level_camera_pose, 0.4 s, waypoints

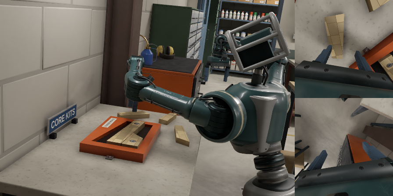R 400 326 1844, 0 100 0, -94 0 -34, 110. L -26 446 1572, 0 100 0, 28 0 -96, 71. Base. Camera 509, 2 24 97, 100 -10 0
R600582711500600500406500466110 L493611643500600500528500404071 B500500500

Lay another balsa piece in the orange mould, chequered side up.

L494613651500600501550501413071
